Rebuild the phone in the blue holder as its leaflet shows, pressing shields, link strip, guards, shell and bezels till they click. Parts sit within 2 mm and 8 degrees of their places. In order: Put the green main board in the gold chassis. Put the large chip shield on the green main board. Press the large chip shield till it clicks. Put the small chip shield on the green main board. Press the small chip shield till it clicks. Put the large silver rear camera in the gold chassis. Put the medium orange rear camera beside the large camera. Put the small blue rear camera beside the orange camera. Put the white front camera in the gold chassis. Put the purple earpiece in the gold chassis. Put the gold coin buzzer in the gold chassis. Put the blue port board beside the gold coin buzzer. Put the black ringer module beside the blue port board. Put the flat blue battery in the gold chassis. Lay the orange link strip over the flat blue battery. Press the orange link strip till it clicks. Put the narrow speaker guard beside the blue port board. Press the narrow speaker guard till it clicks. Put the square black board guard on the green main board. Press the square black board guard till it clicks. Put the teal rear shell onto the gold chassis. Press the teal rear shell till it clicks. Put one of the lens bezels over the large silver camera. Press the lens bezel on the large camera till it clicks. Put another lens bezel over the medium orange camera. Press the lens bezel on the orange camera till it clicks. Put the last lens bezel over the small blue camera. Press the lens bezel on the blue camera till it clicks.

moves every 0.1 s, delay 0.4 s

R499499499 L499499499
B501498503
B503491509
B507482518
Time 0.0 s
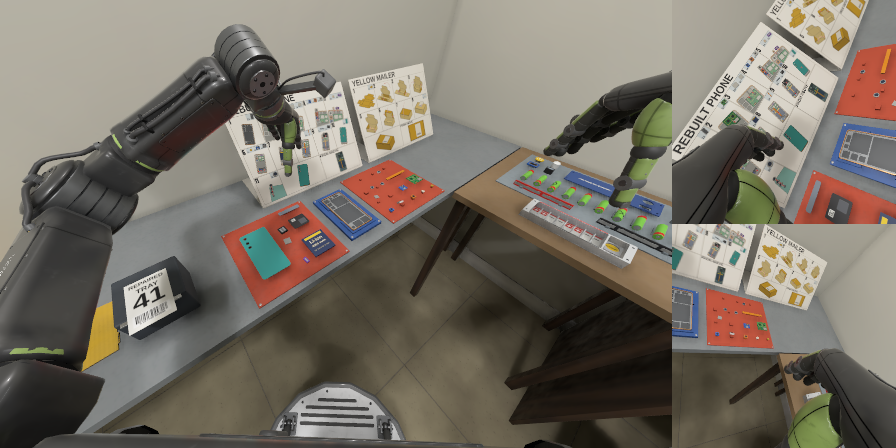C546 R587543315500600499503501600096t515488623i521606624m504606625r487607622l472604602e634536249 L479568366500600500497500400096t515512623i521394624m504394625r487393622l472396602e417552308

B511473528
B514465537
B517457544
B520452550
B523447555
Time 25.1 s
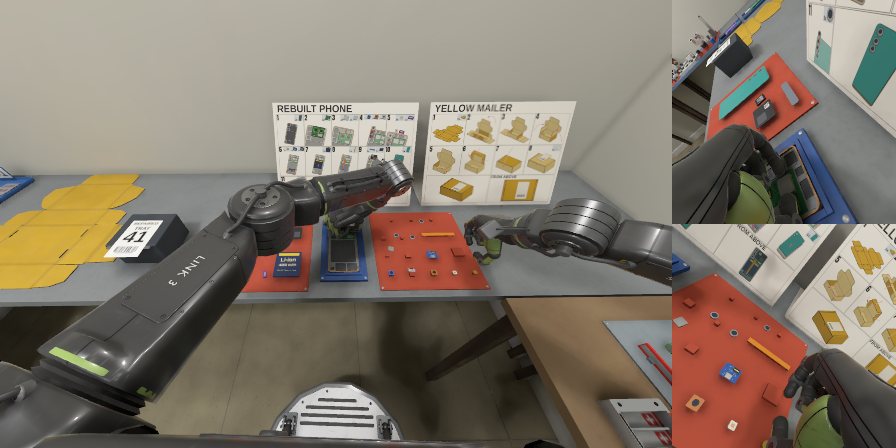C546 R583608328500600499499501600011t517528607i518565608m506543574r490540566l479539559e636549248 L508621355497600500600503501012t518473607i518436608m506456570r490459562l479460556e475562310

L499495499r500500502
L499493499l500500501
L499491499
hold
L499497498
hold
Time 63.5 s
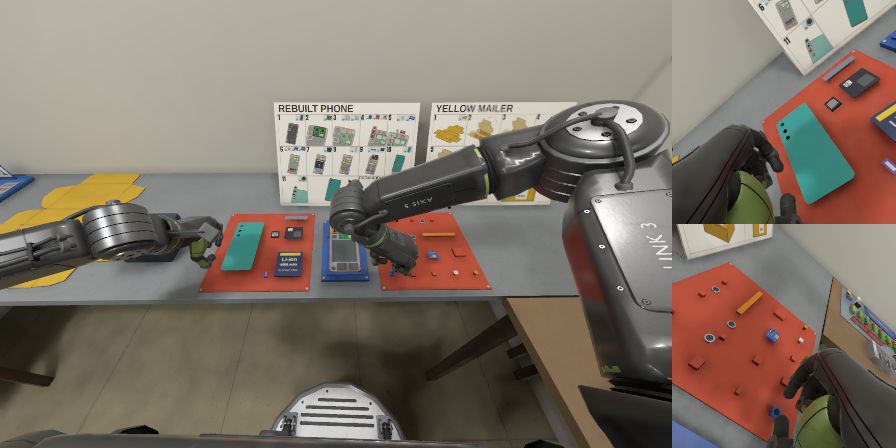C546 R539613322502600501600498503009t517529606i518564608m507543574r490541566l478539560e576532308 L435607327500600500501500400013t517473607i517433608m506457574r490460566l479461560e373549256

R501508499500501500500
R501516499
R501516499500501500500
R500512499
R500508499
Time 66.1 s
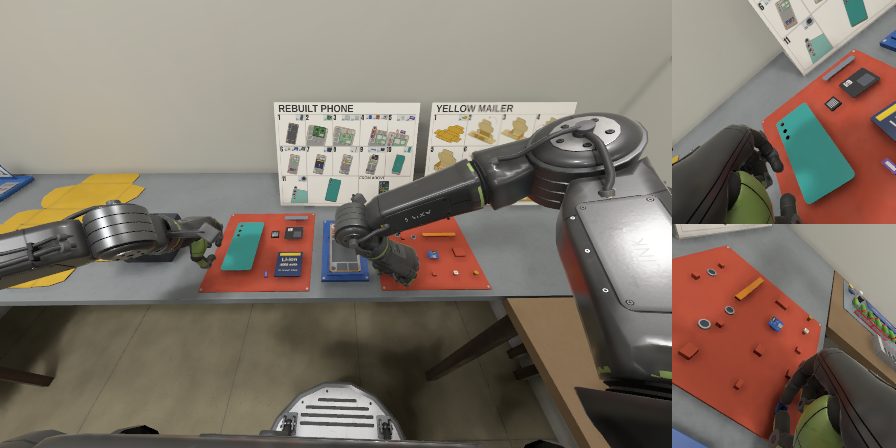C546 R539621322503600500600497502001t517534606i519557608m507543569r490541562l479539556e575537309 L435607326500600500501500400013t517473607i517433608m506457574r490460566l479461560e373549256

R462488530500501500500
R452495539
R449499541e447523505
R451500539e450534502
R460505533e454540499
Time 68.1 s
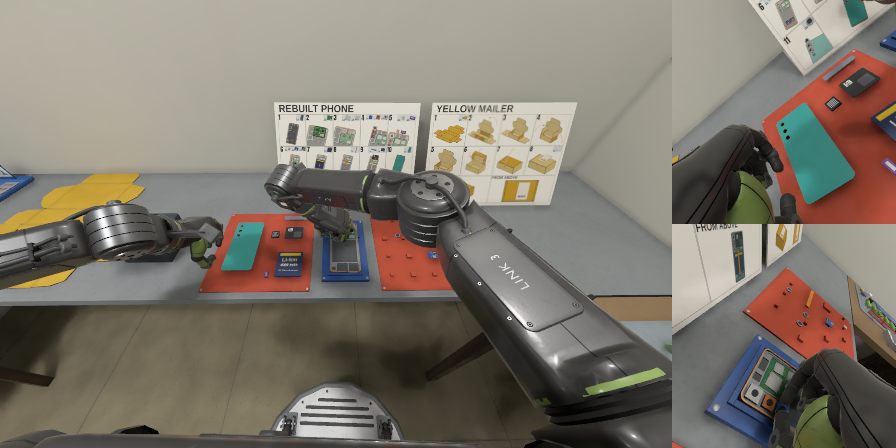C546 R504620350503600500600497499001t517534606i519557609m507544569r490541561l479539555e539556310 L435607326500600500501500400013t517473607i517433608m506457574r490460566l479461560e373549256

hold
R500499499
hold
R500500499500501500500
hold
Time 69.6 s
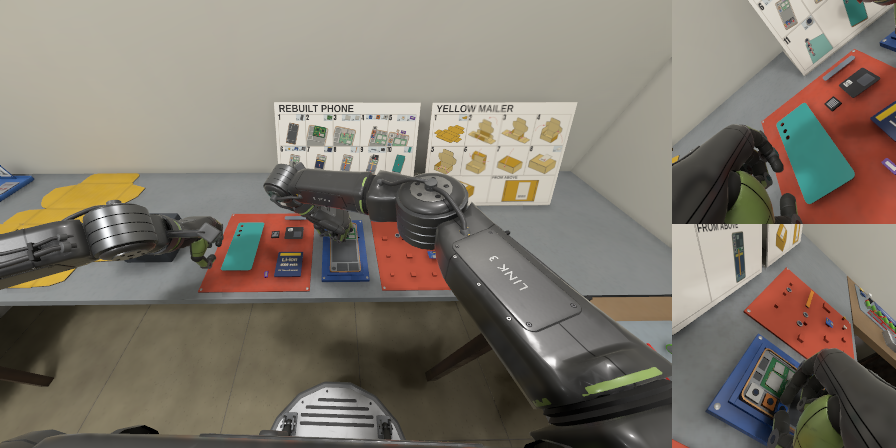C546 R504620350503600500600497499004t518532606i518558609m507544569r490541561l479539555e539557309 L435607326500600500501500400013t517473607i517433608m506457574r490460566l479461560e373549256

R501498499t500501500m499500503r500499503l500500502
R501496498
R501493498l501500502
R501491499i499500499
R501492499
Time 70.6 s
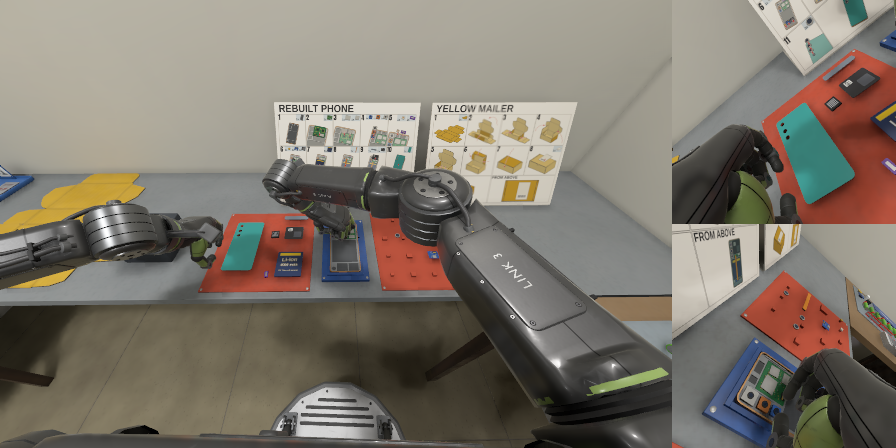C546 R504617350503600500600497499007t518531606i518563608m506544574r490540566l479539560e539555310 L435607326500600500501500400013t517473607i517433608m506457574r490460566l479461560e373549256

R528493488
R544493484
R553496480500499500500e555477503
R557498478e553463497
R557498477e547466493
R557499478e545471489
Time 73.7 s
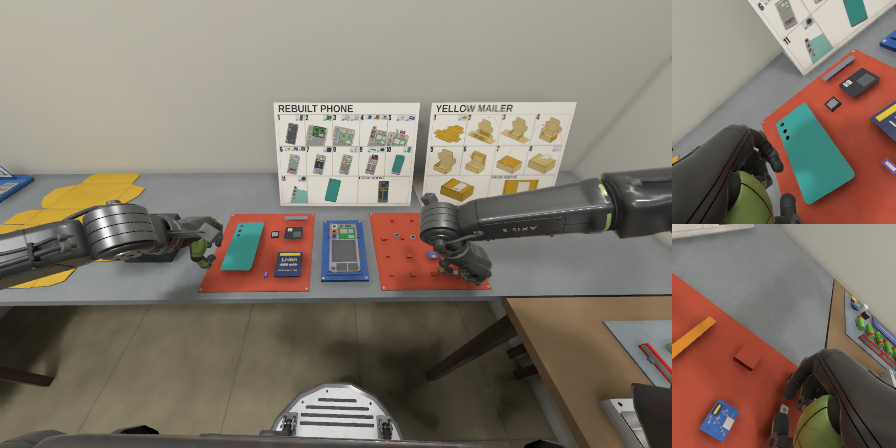C546 R577622322502600500600498501007t518531606i518563608m506544574r490540566l479539560e609538293 L434607327500600500501500400013t517473607i517433608m506457574r490460566l479461560e373549256

R501499499500499500500i501495500
Ri500495500
Ri500495500
Rt499501500i500495500
Rt500499499i500499499l500500499
Ri500499498m500500498r500501498l500501498
Rt501502498i501497498m500500497r500500497l500500498
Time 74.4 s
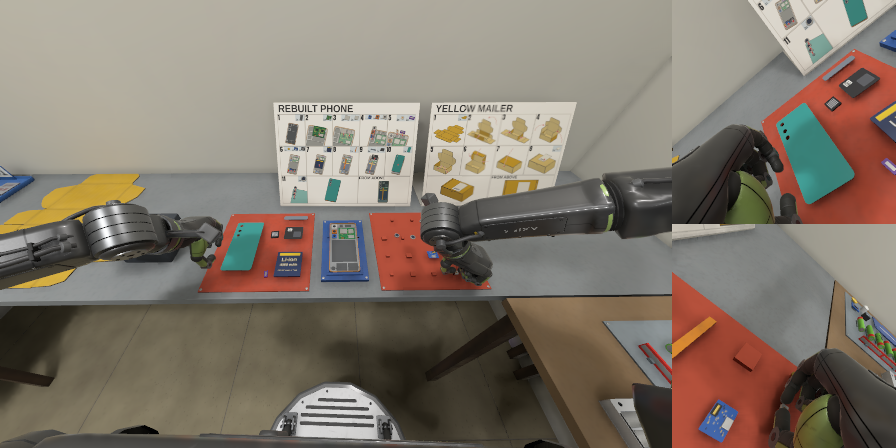C546 R578622322502600500600498502000t518536607i519556609m506544574r490540566l479539560e609538293 L434607327500600500501500400013t517473607i517433608m506457574r490460566l479461560e373549256

Rt500503499l500500498
Rm500500498r500500498l500500498
Rt500503499m500500498
Rl500501499
Rr500501499
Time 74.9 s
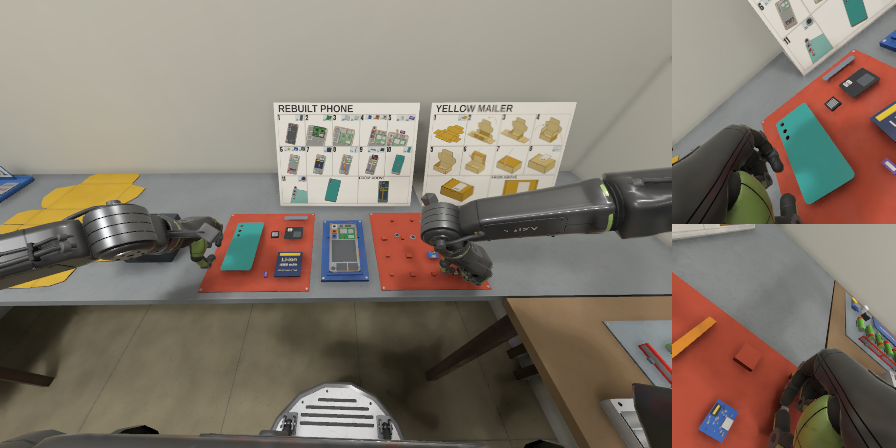C546 R578622322502600500600498502000t518535606i519555608m506544571r490540563l479539558e609537293 L434607327500600500501500400013t517473607i517433608m506457574r490460566l479461560e373549256

R500495499
R498491500
R489487506
R476485513500501500500
R462488521
R452492526500501500500
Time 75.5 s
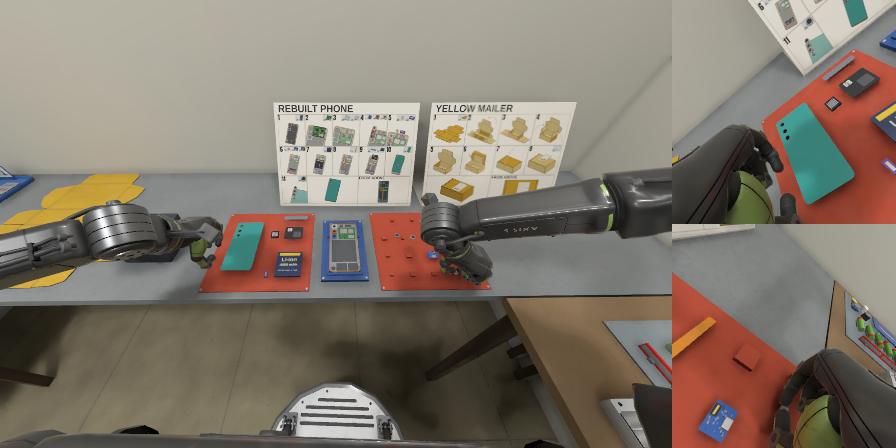C546 R577621322503600500600497502000t518535606i519555608m506544569r490541562l478540556e609537292 L434607327500600500501500400013t517473607i517433608m506457574r490460566l479461560e373549256

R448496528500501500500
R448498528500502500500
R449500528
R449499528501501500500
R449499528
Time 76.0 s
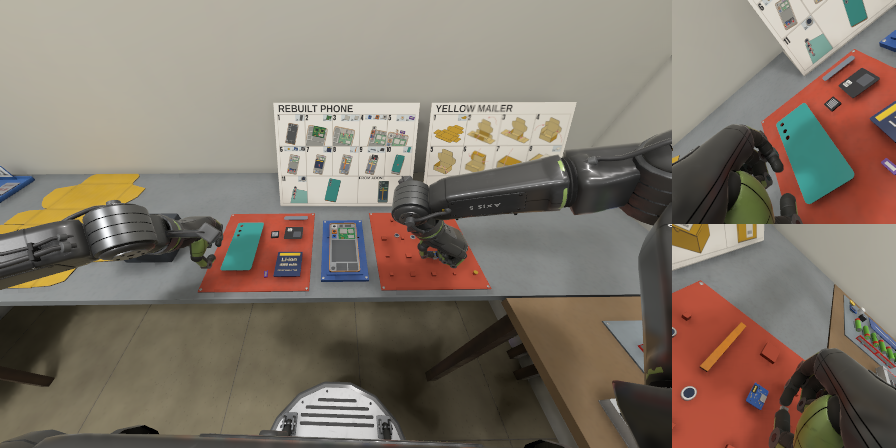C546 R559615333503600500600497501000t518535606i519555608m506544569r490541562l478540556e590536304 L434607326500600500501500400013t517473607i517433608m506457574r490460566l479461560e373549256

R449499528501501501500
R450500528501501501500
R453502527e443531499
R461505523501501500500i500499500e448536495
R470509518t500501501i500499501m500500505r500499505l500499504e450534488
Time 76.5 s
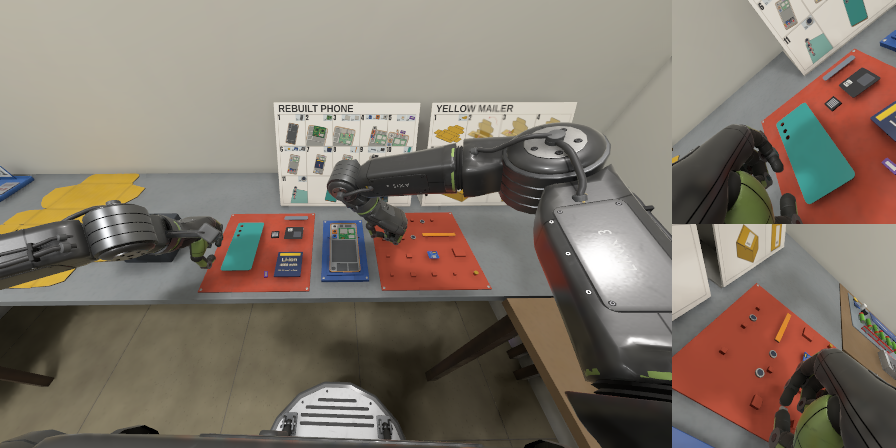C546 R531615348503600499600497498000t518535606i519555608m506544569r490541562l478540556e561543312 L435607326500600500501500400013t517473607i517433608m506457574r490460566l479461560e373549256

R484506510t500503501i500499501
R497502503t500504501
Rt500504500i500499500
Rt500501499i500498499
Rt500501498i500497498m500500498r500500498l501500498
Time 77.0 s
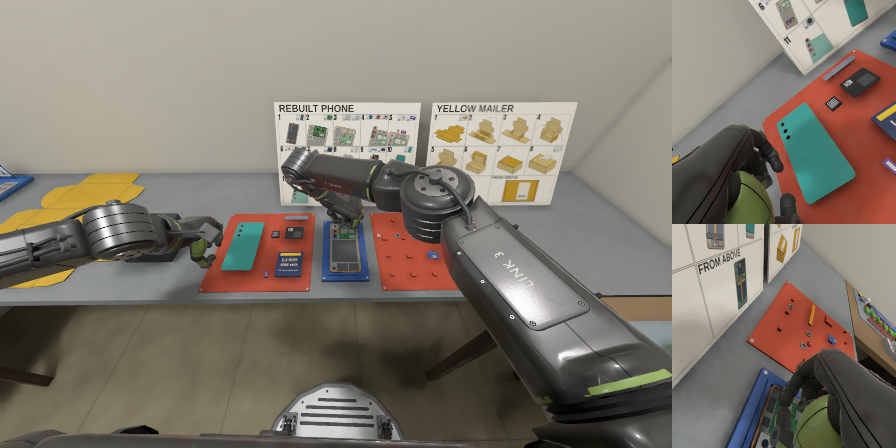C546 R509619360503600498600497496000t518538606i519552608m506543573r491540565l478539559e535558308 L435608326500600500501500400013t517473607i517433608m506457574r490460566l479461560e374549256

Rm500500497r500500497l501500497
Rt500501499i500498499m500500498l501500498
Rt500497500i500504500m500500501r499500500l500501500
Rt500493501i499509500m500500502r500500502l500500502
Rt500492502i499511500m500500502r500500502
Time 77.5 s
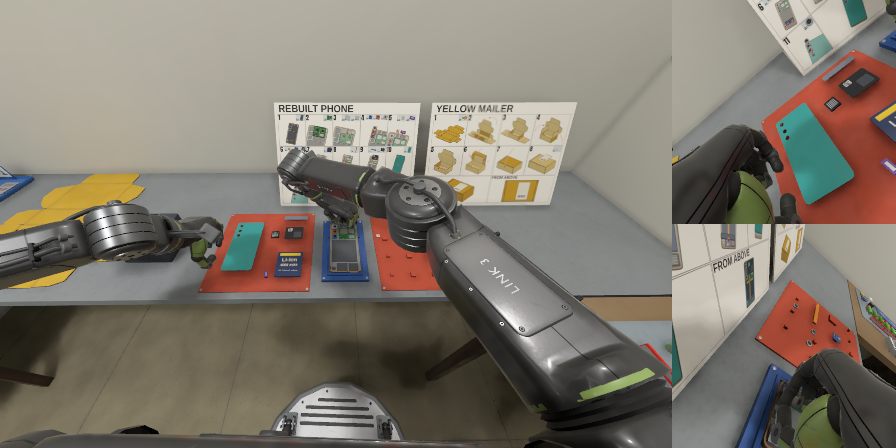C546 R509618361503600500600497496000t518540606i519551608m506544573r490540565l479539559e535557308 L435607326500600500501500400013t517473607i517433608m506457574r490460566l479461560e373549256

Rt500494500
Rm500500501
hold
hold
R501497498
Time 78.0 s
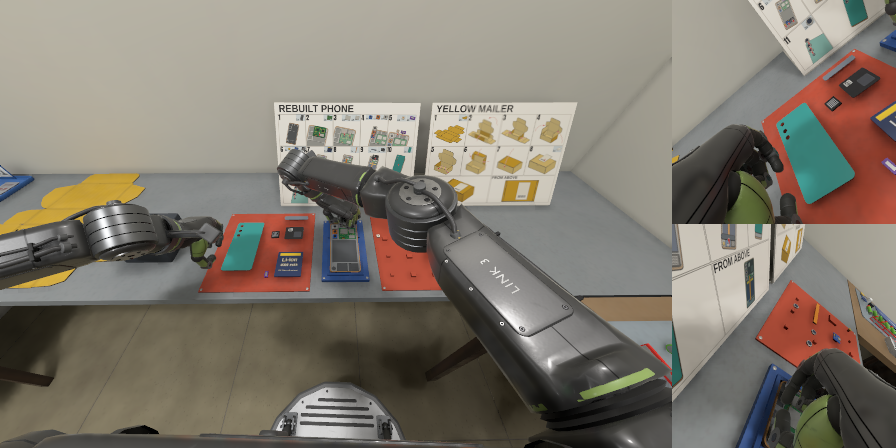C546 R509618361503600500600497496004t517533607i518560608m506544574r490540566l479539559e535557308 L435608326500600500501500400013t517473607i517433608m506457574r490460566l479461560e373549256

R501494498
R501491499
R501489499e500499500
R501490499e500501500
hold
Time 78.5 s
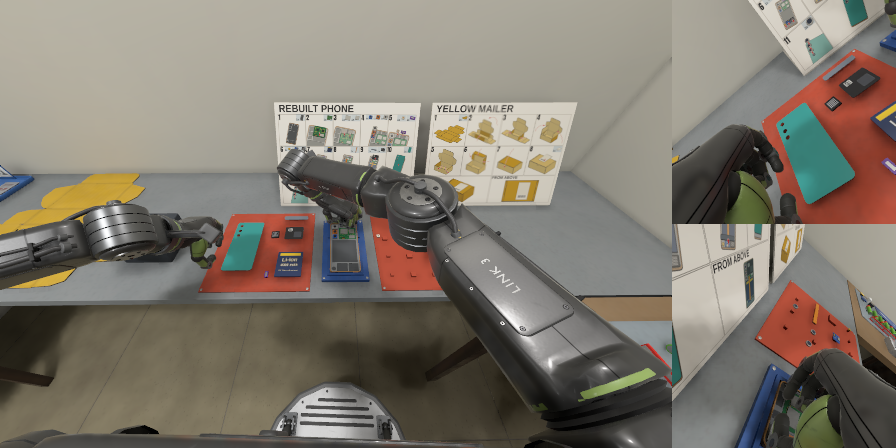C546 R509617361503600500600497496007t517531606i518563608m506544574r490540566l479539559e535557308 L435608326500600500501500400013t517473607i517433608m506457574r490460566l479461560e373549256

R501498499
hold
hold
R514500495500496500500
R528500491500491500500
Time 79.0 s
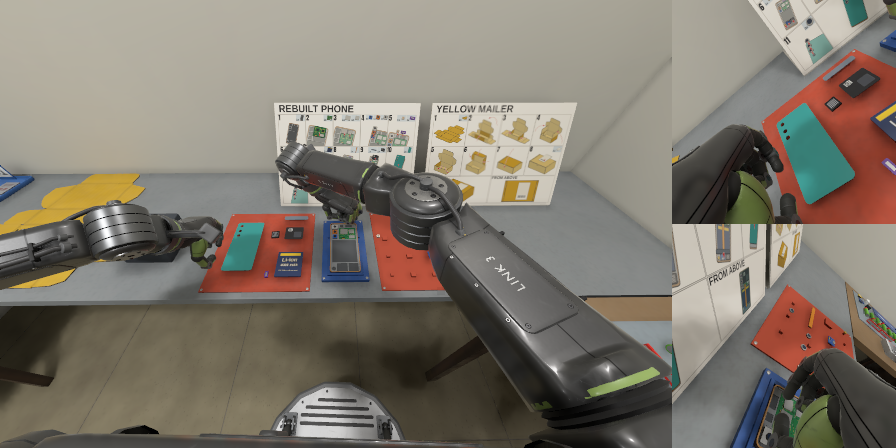C546 R509614361503600500600497496007t517531606i518563608m506544574r490540566l479539559e536556309 L435608326500600500501500400013t517473607i517433608m506457574r490460566l479461560e373549256

R541500488500487501500e562487510 Le500499499
R547501486500485501500e561474504
R544502485500486500500e551475499
R536501486499488500500
R522501491499492500500
R509499497
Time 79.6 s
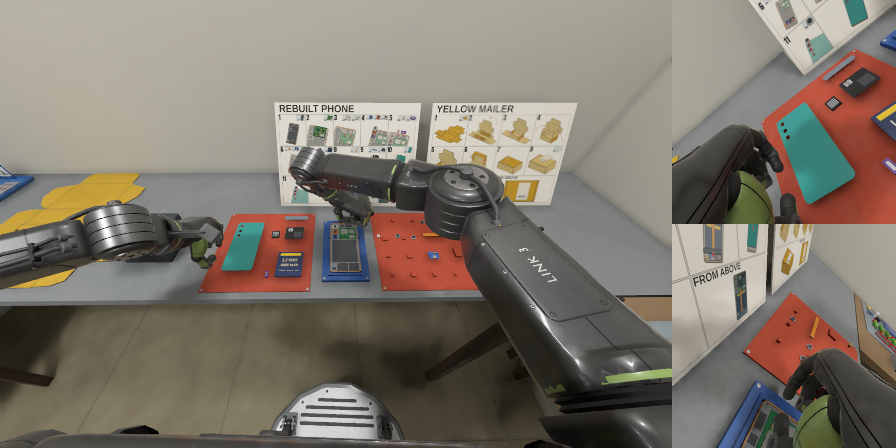C546 R522615357503600501599497511007t517531606i518563608m506544574r490540566l479539559e560550312 L435607326500600500501500400013t517473607i517433608m506457574r490460566l479461560e373549256

hold
hold
R501499499500492500500
R501499499500482500500
R501499499500473500500
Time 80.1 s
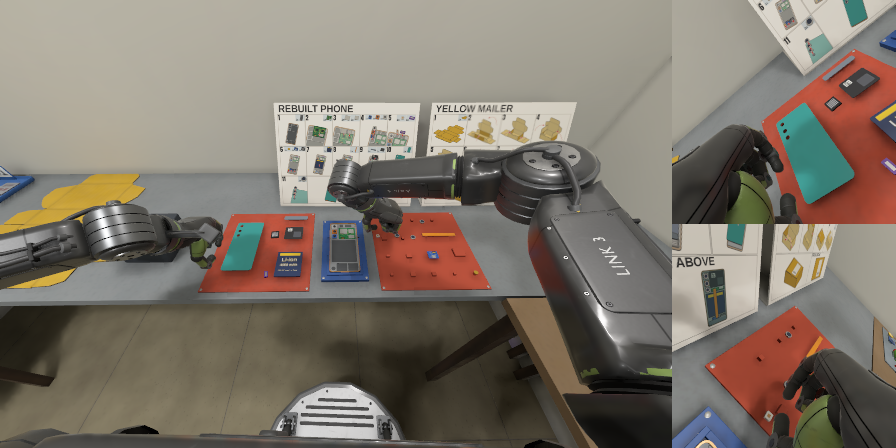C546 R535616353503600500597497526007t517531606i518563608m506544574r490540566l479539559e572546311 L434608326500600500501500400013t517473607i517433608m506457574r490460566l479461560e373549256

R501499499500467500500
R501499499500464500500
R500499499500464500500
R500499500500464501500
R501499500500464501500
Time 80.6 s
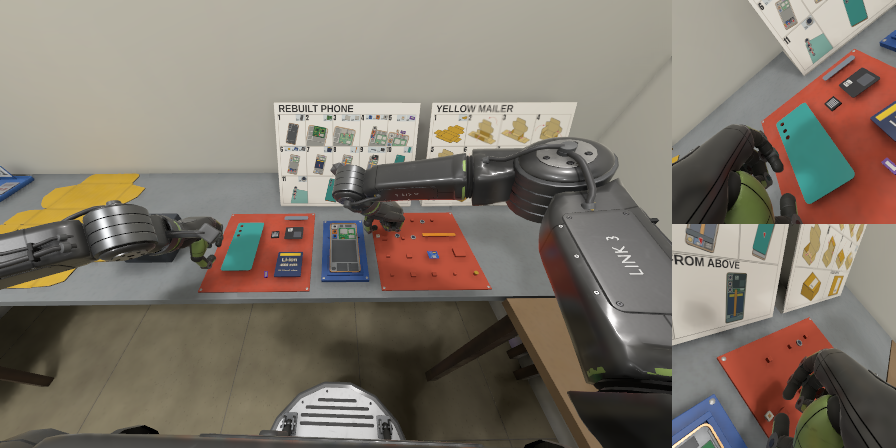C546 R534616353502600501585497553007t517531606i518563608m506544574r490540566l479539559e579543309 L435608326500600500501500400013t517473607i517433608m506457574r490460566l479461560e373549256

R501499499500464501500
R500499499500465500500
R500499499500471500500
R500499499500479501500
R501499500501488501500
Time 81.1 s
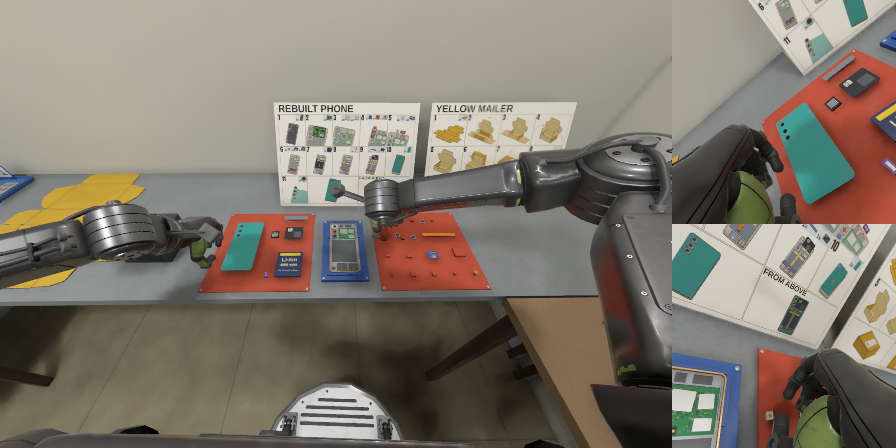C546 R534616354501600502533498595007t517531606i518563608m506544574r490540566l479539559e595540303 L435608326500600500501500400013t517473607i517433608m506457574r490460566l479461560e373549256

hold
hold
hold
R501508499499499500500e497501502
R501515498499497500500
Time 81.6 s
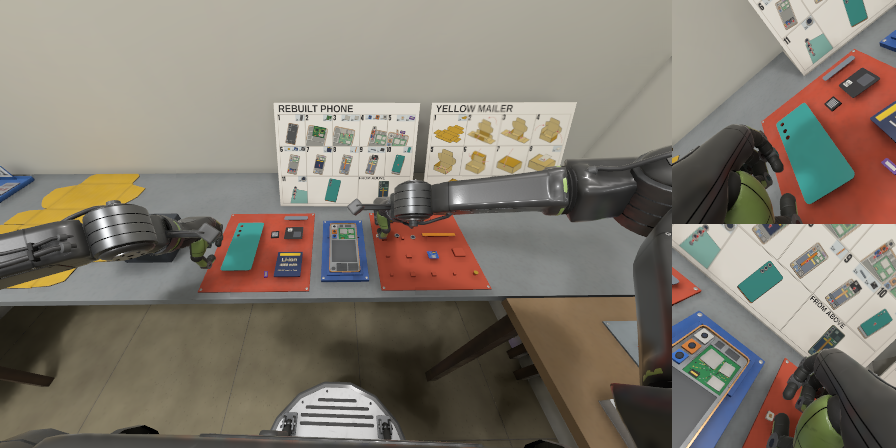C546 R534616354500600502493498600007t517531606i518563608m506544574r490540566l479539559e602540299 L434608326500600500501500400013t517473607i517433608m506457574r490460566l479461560e373549256

R501516499
R501513499
R501508499
R501505499
hold
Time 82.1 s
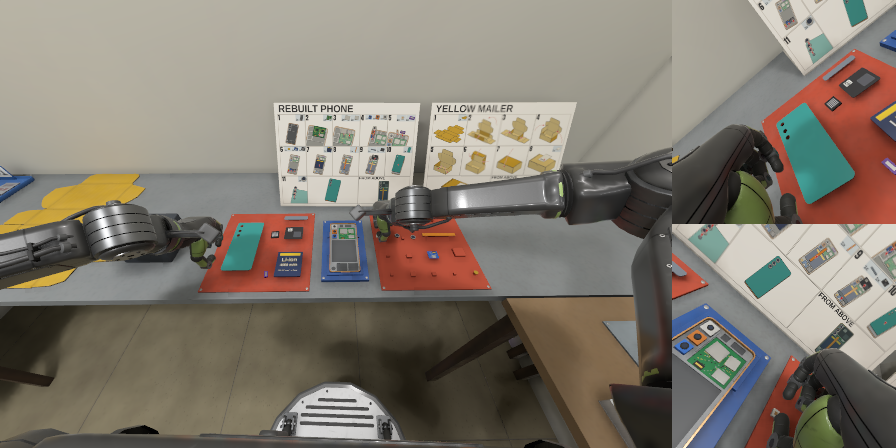C546 R534621354500600501490499599007t517531606i518563608m506544574r490540566l479539559e601542299 L434608326500600500501500400013t517473607i517433608m506457574r490460566l479461560e373549256

hold
hold
hold
R500498499501499500500t500504500i500495500
hold
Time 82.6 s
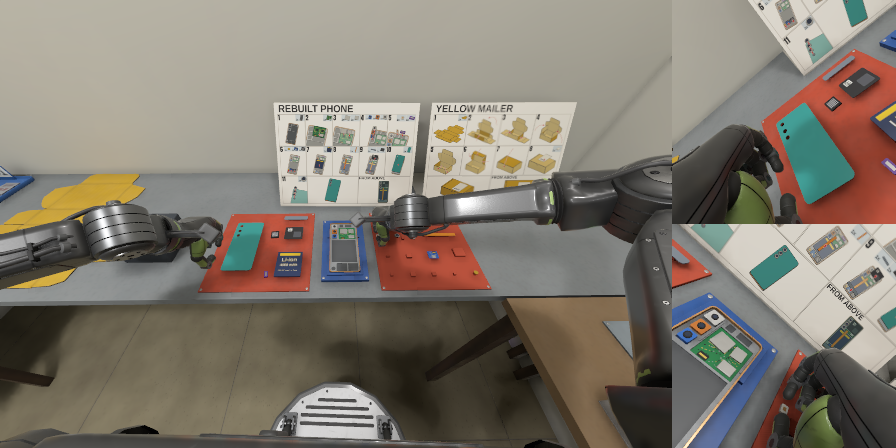C546 R534624354500600501490499599007t517531606i518563608m506544574r490540566l479539559e601544300 L434608326500600500501500400013t517473607i517433608m506457574r490460566l479461560e373549256

Rt500504500i500495500
Ri501495500
Rt500502500i501495500
Ri501495500
Rt500498500i500499499
Rt500500499i500499498m500500498r500500499l500500499
Rm500500497r500500498l500500498
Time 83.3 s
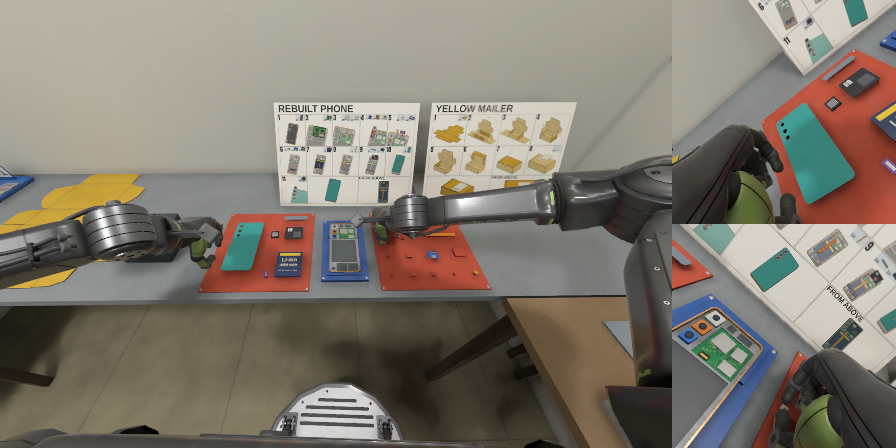C546 R534624354500600502489498599000t518536606i519556608m506543574r490540566l479539559e601544300 L434608326500600500501500400013t517473607i517433608m506457574r490460566l479461560e373549256

Rt500502499i500498499m500500497r500500497
Rm500500497l500501498
Rr500501498l500501498
hold
R501496500m500500499
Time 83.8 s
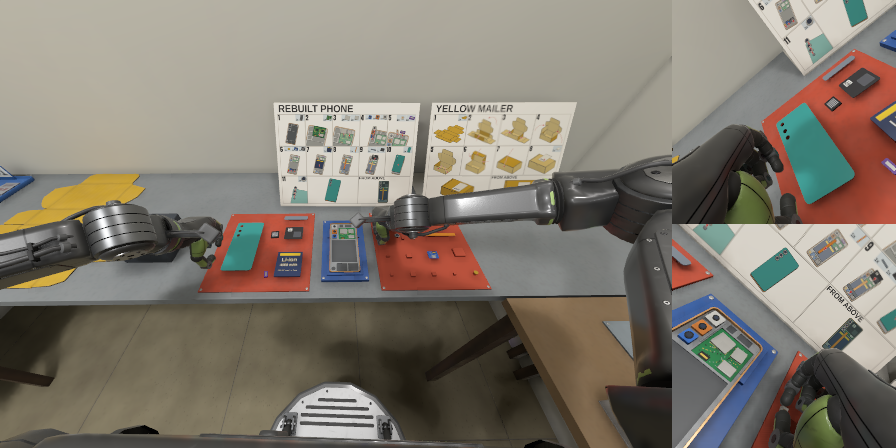C546 R534624354500600502489498599000t517535606i519555607m506544572r490540564l479539558e601544300 L434608326500600500501500400013t517473607i517433608m506457574r490460566l479461560e373549256

R501492499
R501490499
R498489499
R487485503500502500500
R474481508500504500500
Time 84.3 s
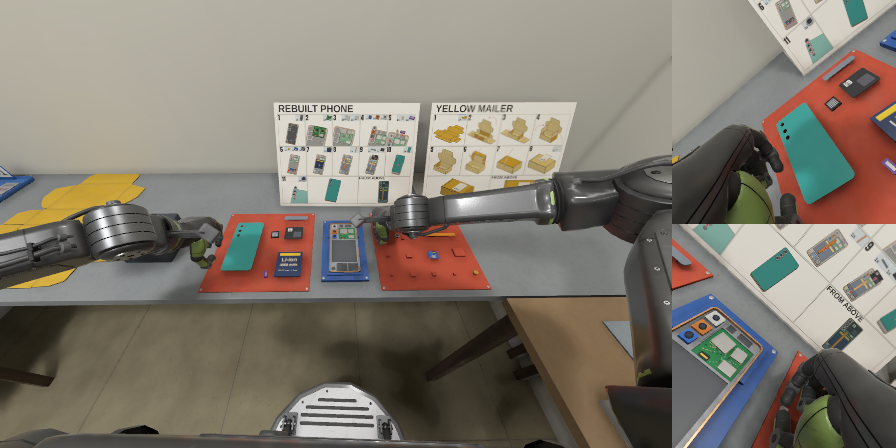C546 R534622354500600502489498599000t517535606i519555608m506544569r490541562l478540556e601543299 L434608326500600500501500400013t517473607i517433608m506457574r490460566l479461560e373549256

R459486513500507500500
R450495515500509500500
R454506513500508500500
R465510509500506500500
R483508504
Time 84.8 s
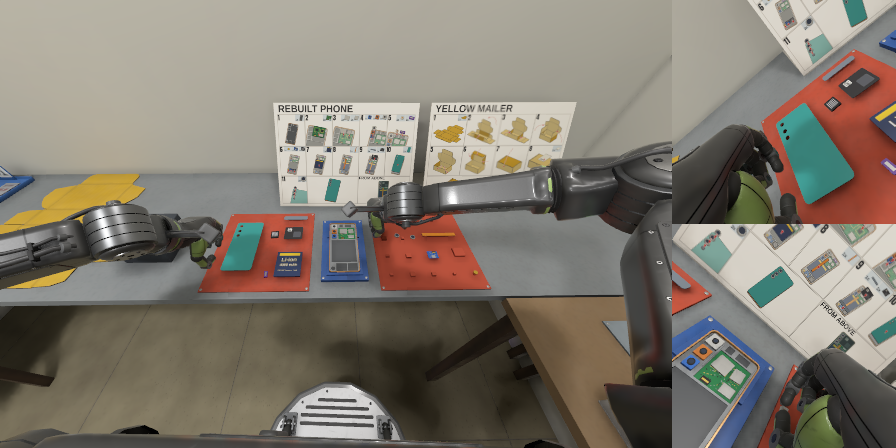C546 R526616356500600502493498600000t517535606i519555608m506544569r490541562l478540556e591540304 L434607326500600500501500400013t517473607i517433608m506457574r490460566l479461560e373549256

hold
R502499499
hold
hold
R500502500501500500500
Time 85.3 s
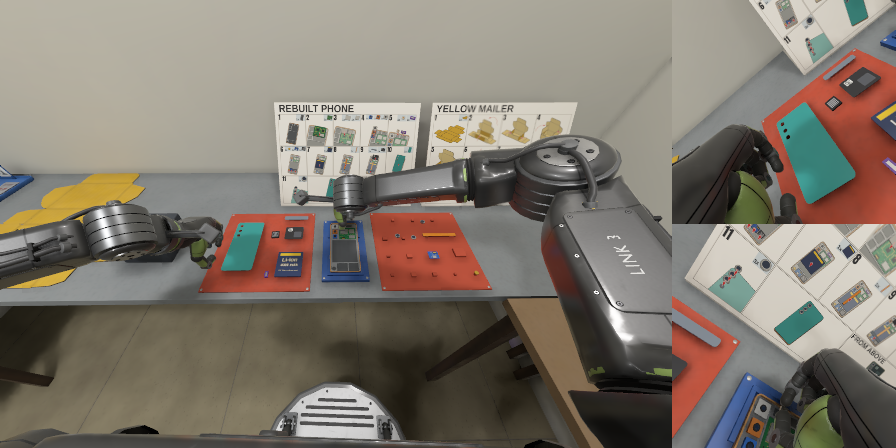C546 R508619361501600501504499600000t517535606i519555608m506544569r490541562l478540556e575544310 L435608326500600500501500400013t517473607i517433608m506457574r490460566l479461560e374549256

R501505500
R501504499
R501501499
hold
hold
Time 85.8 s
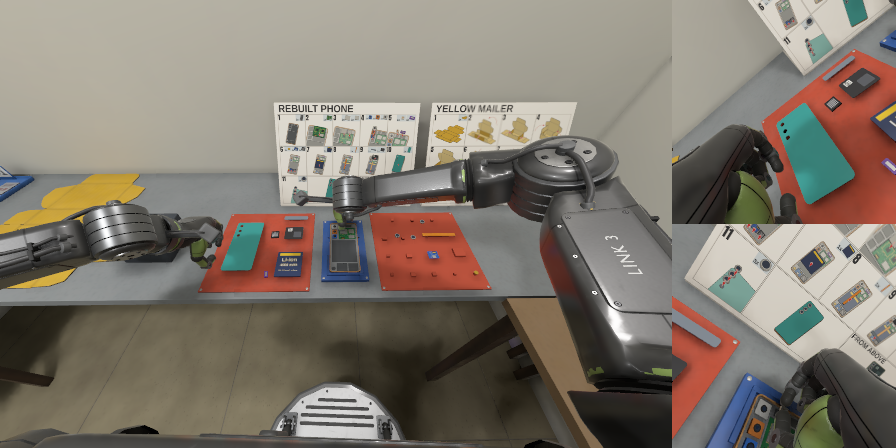C546 R508620362501600502504498600000t517535606i519555608m506544569r490541562l478540556e575545310 L435608326500600500501500400013t517473607i517433608m506457574r490460566l479461560e373549256

hold
Rt500501500i500499500
Rt500499500i500501500
Rt500496500i500504500
hold
Rt500499500i499505500m500500502r500500502l500500501
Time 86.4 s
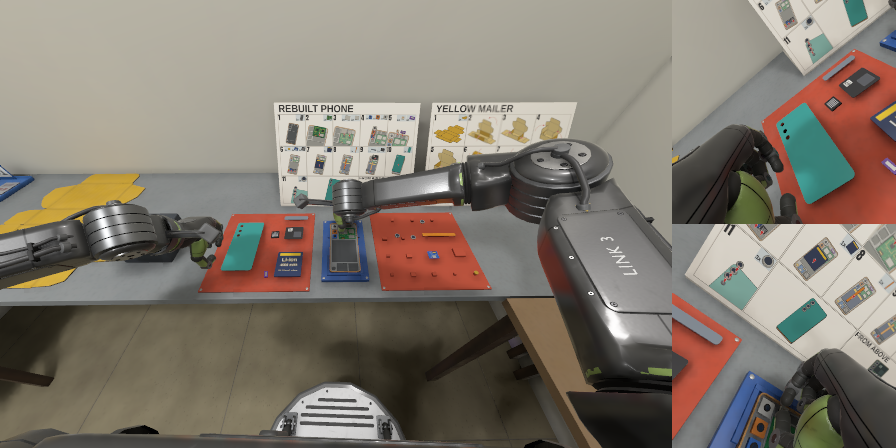C546 R508620362501600502504498600000t517534606i519554608m506544569r490541562l478540556e575545310 L435608326500600500501500400013t517473607i517433608m506457574r490460566l479461560e373549256

Rt500501500l500500502
R501497499m500499503
R501495499t500501500m500500502r500500502l500500502
R501492499m500500502
R501491499m500501502
